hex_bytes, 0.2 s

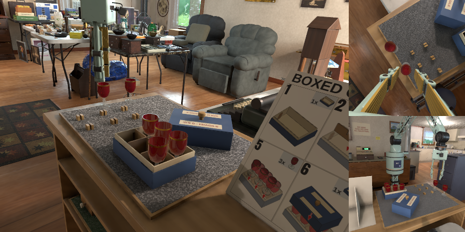R -236 228 861, 1 100 -1, 1 -1 -100, 56. Base. Camera 1169, 3 40 92, 100 -7 0

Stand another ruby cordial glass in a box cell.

7E87E1829800800800AE0800800800
